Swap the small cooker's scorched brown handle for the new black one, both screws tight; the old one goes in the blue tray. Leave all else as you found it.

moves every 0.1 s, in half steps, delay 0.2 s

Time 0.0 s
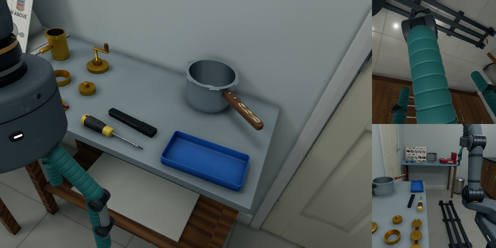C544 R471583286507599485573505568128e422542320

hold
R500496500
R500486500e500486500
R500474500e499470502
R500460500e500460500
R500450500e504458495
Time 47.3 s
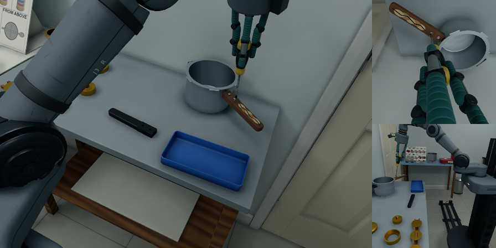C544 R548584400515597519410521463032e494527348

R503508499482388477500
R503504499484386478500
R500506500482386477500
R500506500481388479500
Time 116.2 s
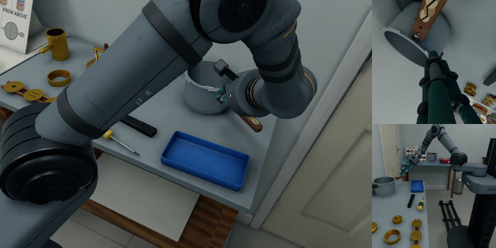C544 R541615398482564575515577438011e516525328

R402544511e459510528
R409548516e463516533
R416554529e474526543
R427560537e475536548
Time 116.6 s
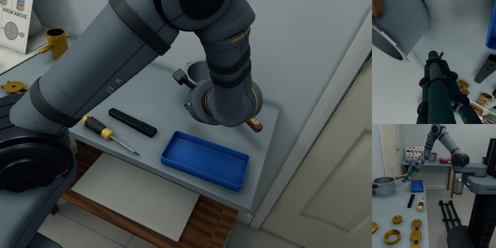C544 R520623399482564575515577438011e506525332

R447560533e486542545
R468556522e501546534
R488544510e503536520
R498528504
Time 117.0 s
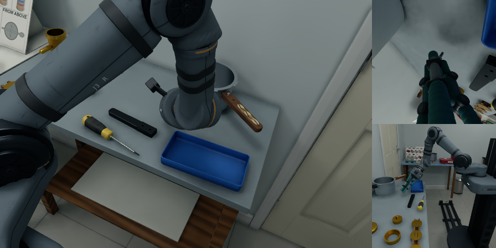C544 R504637406481564574516577438011e501532341

R498514499
hold
hold
hold
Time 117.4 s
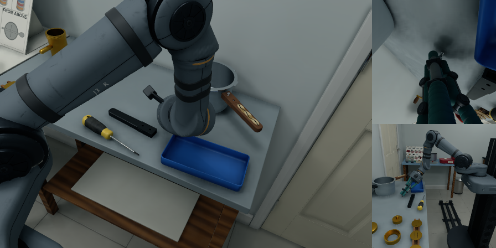C544 R503642407481564575515577438011e502538344

R500504500
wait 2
R500502500500500500509
R500500500
hold
R501494498
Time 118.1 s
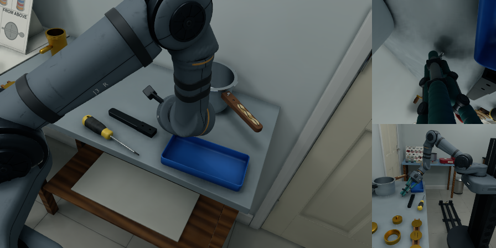C544 R503642407482564575515577438013e502538344

R503480490
R510466480
R529452470500502500500
R548446464499504502500
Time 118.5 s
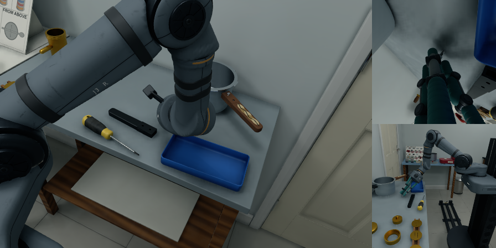C544 R503640406482564575515577438020e502537343

R566448468499506502500
R574452479500506500500
R581456492500508500500
R584460498500508500500
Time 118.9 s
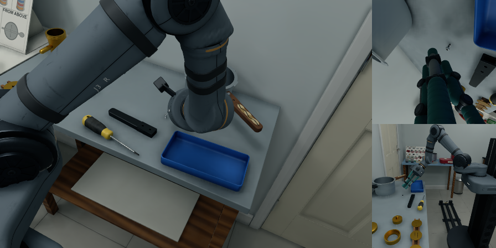C544 R512630399484564575513576437020e503528335

R586464504500510500500
R585466510502510501500
R581474521502510501500
R577484530501508498500
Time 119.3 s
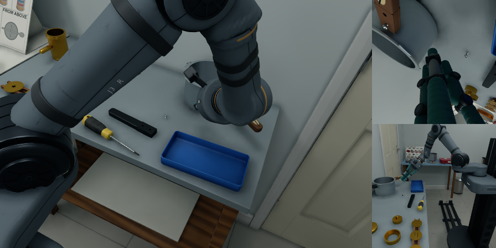C544 R530621398489565575509576436020e507524330

R560494535501506498500
R543500534503506499500
R521502520
R507500508
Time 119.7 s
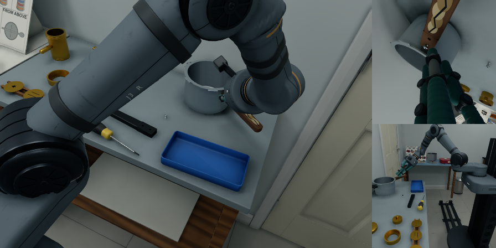C544 R546617404492565576506576435020e513527331

hold
hold
R498508517500502500497
R495514531
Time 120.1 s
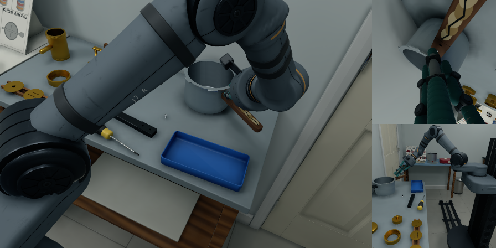C544 R549617406494564577505577436020e515529333

R494516533498500499500
R497516519
R499510506
R499504502
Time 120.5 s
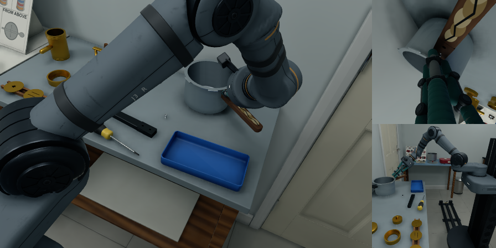C544 R548620411494565576505576436017e514531336

hold
hold
R499506502500500500491
hold
hold
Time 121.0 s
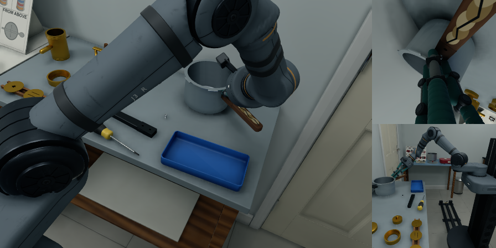C544 R548620412495565576505576436017e514532337

hold
hold
R499500502500480500500
R499500502500464500500
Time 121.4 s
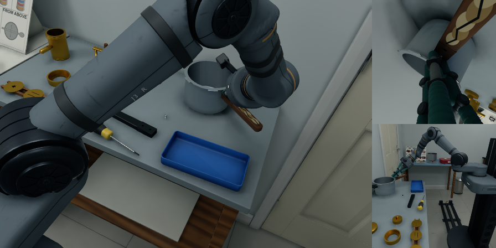C544 R548620412495564576505577436011e515532337

R500498500500474500506
R500494500
R500486500
R500482500500500500500
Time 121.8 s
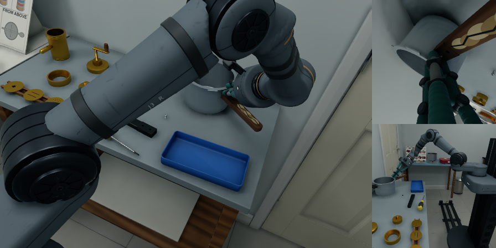C544 R548620412482565574515576437011e521536336

R501486498
hold
hold
hold
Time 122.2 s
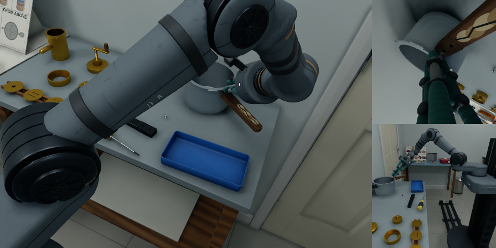C544 R548617412482565574516576437011e520534336

hold
R503490490
R499478475
R474468459
R441470452
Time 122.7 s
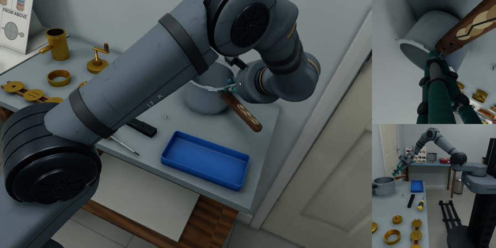C544 R549616411482565574516576437011e520533335

R414496470499498502500
R403530491
R405556510
R414568519
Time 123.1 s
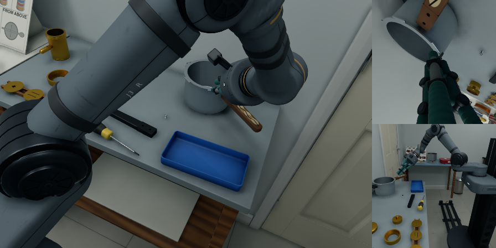C544 R535613403482564575516577438011e512524331

R426576530
R443582536
R463580533
R481572524
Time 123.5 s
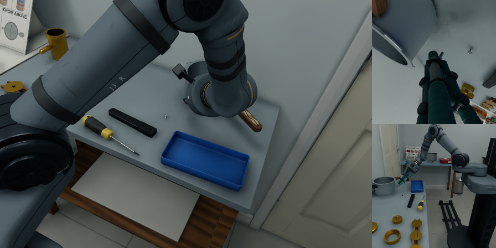C544 R518628409481564574516577438011e506528338

R492552512
R498532504
R500514500
hold
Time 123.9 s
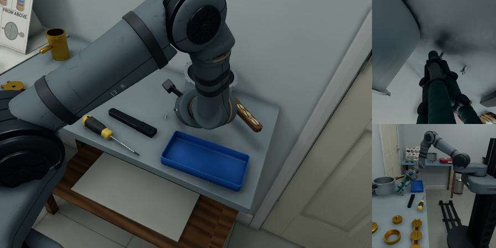C544 R514641413481564574516577438011e507539346

hold
R500502500498500499510
R500502500498500499509
R500500500
R501498498
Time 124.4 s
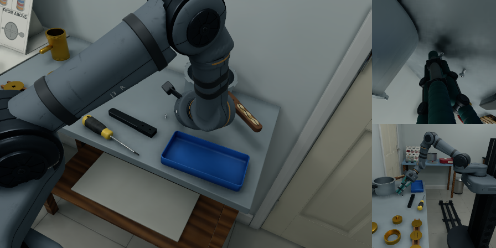C544 R514642413482564574516577438011e507541346

R503482490499500502500
R508464480497504505540
R522448462489518521500
R535442448479532536500
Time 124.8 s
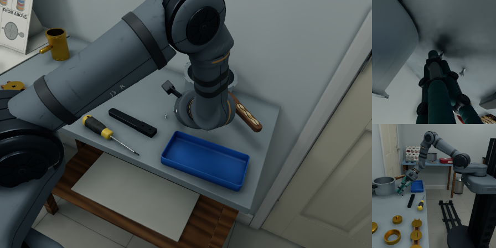C544 R514641412481565574515576437016e507539345

R549444449471542548500
R557450455468550553500
R563458465465554554500
R566462473465556552500
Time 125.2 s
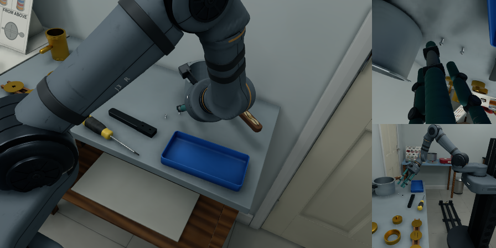C544 R521629403481570569484567428047e508527337

R566464476466558550500
R569464479464562549500
R574466484462566548500
R578472493460570547500
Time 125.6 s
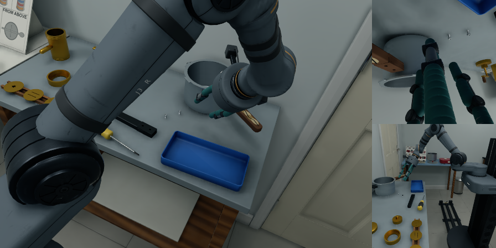C544 R534620396479578558434533432051e512522332

R579482500460572543500
R571492510467562533500
R554498517477546524500
R529500513487526512500
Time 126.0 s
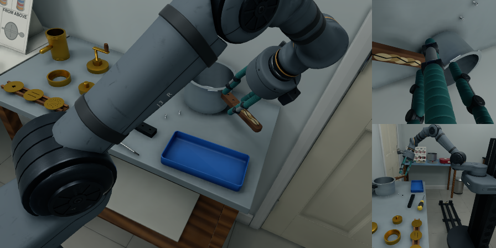C544 R551614393477586545405489472051e521529332

hold
R501498503
hold
R501504503502500501494
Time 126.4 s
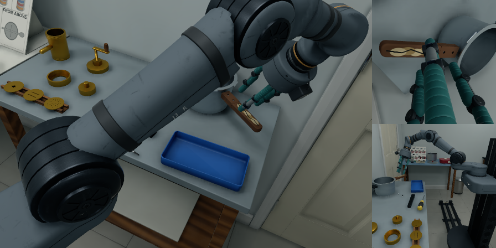C544 R558614395476588540403476495051e527537335

R499518511
R495532518501498498500
R492538520501498498500
R491534518
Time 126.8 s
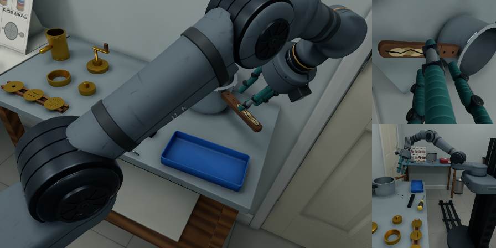C544 R558616396476588541403476495046e527538336

R495524511
R497514505501500498479
R498506504
R498504504500500500500
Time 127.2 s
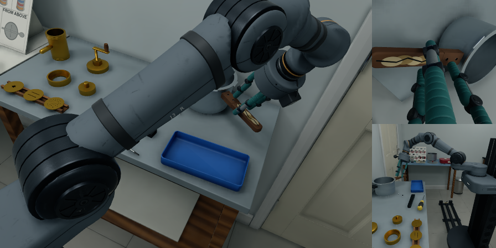C544 R556623400476588541403477494045e527541339

hold
R500500500
hold
hold
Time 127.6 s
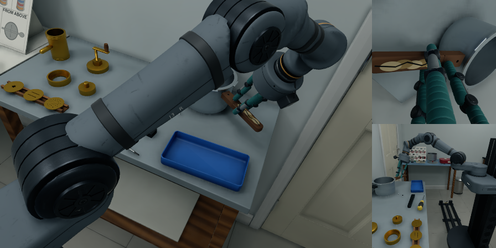C544 R556624400476588541403477494033e527541339

R504498493
R510498485500500500490
R517498475
R521498468
